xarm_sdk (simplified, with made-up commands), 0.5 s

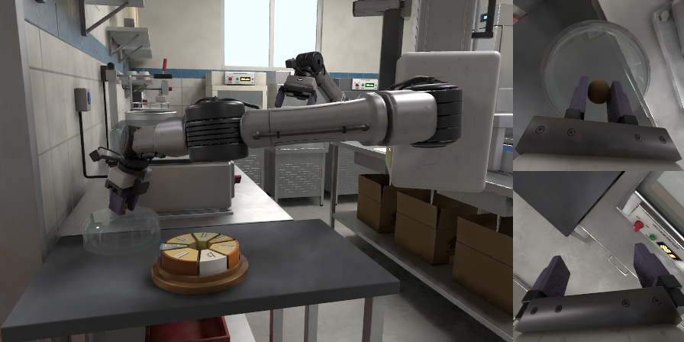R 375 -273 1206, 20 54 -82, 98 -17 12, 94. L 716 177 973, 37 -7 -93, -19 -98 0, 29. Base. Camera 150 990 1249, 26 -95 -20, -96 -27 1
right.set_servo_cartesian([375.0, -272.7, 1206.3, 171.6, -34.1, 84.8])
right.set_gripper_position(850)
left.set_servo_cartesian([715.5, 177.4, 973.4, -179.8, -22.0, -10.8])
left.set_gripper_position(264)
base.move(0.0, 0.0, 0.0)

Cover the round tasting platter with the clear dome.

left.set_servo_cartesian([688.9, 188.8, 1016.0, -179.8, -21.9, -8.6])
left.set_gripper_position(202)
base.move(-0.2, -0.1, 0.0)
